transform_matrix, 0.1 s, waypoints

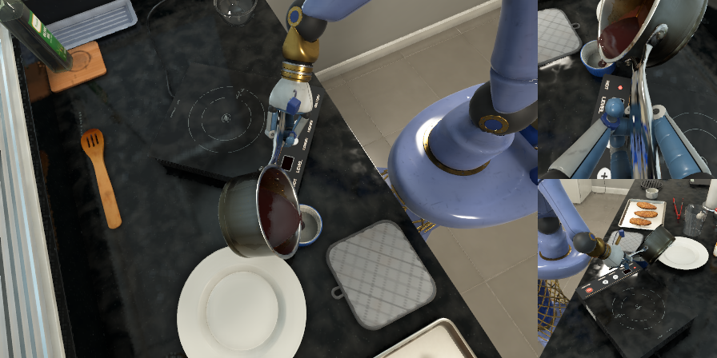R 474 -134 1027, 46 53 -71, 57 -79 -22, 33, tips 0 32 105, -13 -6 124, 14 -22 108. Camera 589 126 1596, -10 -35 -93, -91 42 -6
matrix: 0.680 0.568 0.463 0.474 0.306 -0.794 0.526 -0.134 0.666 -0.216 -0.714 1.027; gripper: 0.033; thumb: 0.000 0.032 0.105; index: -0.013 -0.006 0.124; middle: 0.014 -0.022 0.108

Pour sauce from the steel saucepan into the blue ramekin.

matrix: 0.639 0.580 0.504 0.471 0.295 -0.791 0.536 -0.133 0.710 -0.194 -0.677 1.030; gripper: 0.017; thumb: 0.000 0.009 0.131; index: 0.014 0.019 0.028; middle: -0.018 -0.005 0.025
